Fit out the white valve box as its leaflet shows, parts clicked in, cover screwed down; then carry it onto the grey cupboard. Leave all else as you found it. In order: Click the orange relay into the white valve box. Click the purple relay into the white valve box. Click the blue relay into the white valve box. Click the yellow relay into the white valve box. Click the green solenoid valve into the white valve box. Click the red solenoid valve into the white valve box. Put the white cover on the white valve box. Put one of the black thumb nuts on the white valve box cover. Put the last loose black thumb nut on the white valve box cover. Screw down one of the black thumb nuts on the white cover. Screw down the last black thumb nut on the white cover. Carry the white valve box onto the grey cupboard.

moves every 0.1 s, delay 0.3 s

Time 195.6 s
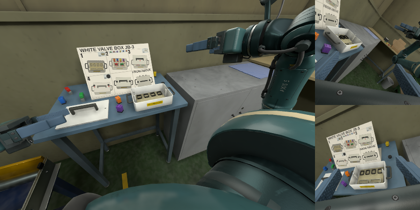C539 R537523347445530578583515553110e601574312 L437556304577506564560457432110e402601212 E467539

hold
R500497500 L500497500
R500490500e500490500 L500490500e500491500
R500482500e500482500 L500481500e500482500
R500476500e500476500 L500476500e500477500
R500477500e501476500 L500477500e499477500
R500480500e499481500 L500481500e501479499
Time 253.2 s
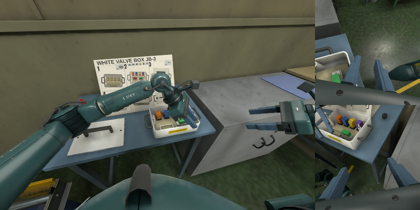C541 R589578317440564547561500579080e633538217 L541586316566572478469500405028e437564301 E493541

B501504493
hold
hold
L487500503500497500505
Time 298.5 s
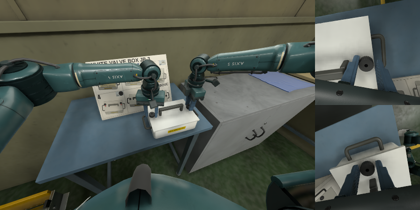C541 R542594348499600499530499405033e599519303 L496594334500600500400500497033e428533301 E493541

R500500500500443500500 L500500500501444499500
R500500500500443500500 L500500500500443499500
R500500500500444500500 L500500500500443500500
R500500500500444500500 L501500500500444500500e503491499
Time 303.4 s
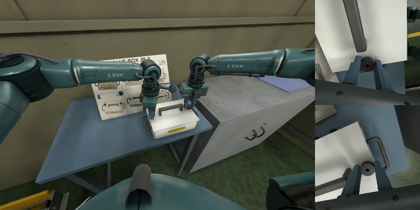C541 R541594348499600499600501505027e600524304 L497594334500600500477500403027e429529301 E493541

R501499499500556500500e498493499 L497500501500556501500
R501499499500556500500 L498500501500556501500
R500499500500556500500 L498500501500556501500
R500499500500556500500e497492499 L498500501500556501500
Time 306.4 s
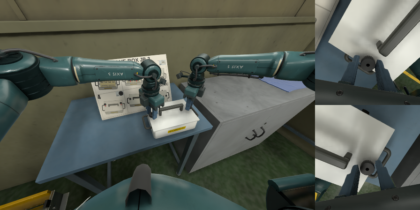C541 R542594348499600499546502589033e601526304 L496594334500600500572500431033e430528301 E493541

R500500500500444500500e502502499 L500499500500444499500
R500500500500444500500 L500500501501444500500
R500500500500444500500 L500500500500444500500
R500500500500444500500 L501500500500444500500e505490498
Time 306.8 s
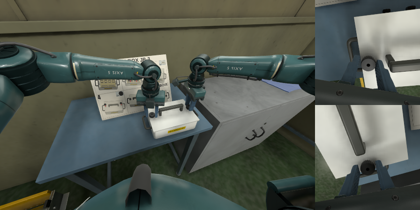C541 R542594348499600499467501594033e602528304 L496594334500600499600500506033e430524300 E493541

R500500500500444500500 L500500500500444500500
R500500500500444500500e500501500 L500500500501444500500
R500500500500443500500 L500500500501444500500
R500500500500447500500 L500500500500447500500
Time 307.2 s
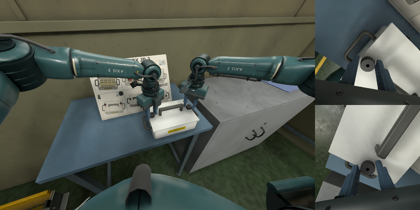C541 R542594348499600499409499541033e602530304 L496595334500600499564501577033e432521300 E493541

R500500500500467500500 L500499500500466500500
R500500500500487500500
hold
R500501500500500500483 L500500500500500500483
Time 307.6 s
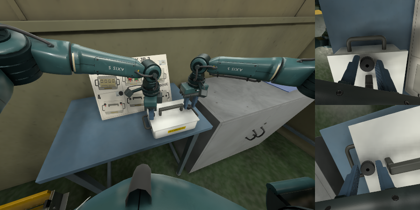C541 R542594348499600499407498463033e602531304 L496594334500600500490500599033e434516298 E493541

hold
R500500500
hold
hold
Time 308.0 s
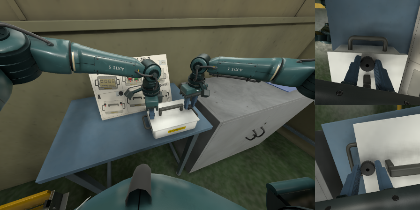C541 R542594348499600499408498461028e602531304 L496594334500600500488500599027e434516298 E493541

hold
R500500500500523500500 L500501500500523500500
R500500500500546500500e499496500 L500501500500546500500
R500500500500556500500 L500501500499556500500
R500500500500556500500 L500501500499556500500
R501500500500556500500e499496500 L500501500499556500500
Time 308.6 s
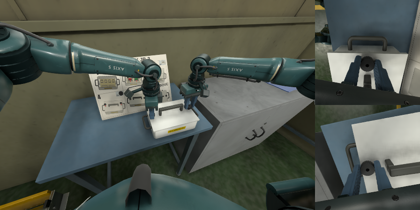C541 R542594348499600499404498472027e602531304 L496594334500600500500500600026e434517299 E493541

R501500500500556500500 L500501499499556500500
R501500500500556500500 L499501499499556501500
R501500500500557500500e498495500 L499501499499556501500
R501500500500557500500 L499501499499556501500
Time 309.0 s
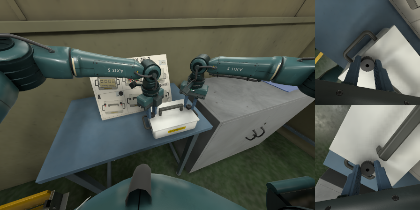C541 R541594348499600499419500559027e602529304 L496594334500600500579500561026e431522300 E493541

R501500500500556500500 L499501499499557501500e499505501
R501500500500556500500 L498501499499557501500
R501500500500556500500 L498501499499556501500
R501500500500557500500e499494499 L498501499500556501500
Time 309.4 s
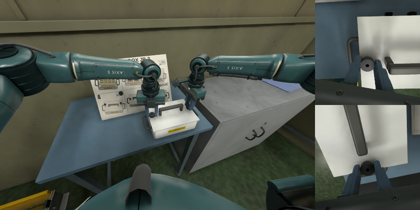C541 R541594348499600499488501599027e601527304 L497594334501600500599499484026e430525300 E493541

R501500499500557500500 L498501499500556502500
R501500499500556500500 L498501499500556502500
R501499499500556500500 L497501499500556501500
R501499499499556500500e498493499 L497501500500556501500
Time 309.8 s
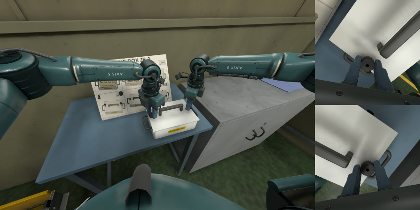C541 R541594348499600499556501583027e601526304 L497594334501600500564499423026e429528301 E493541

R501499499499556500500 L497501500500556501500
R501499499500556500500 L497501500500556501500
R501499499500557500500 L497501500500556501500
R501499499500557500500e498492499 L497501500500556501500
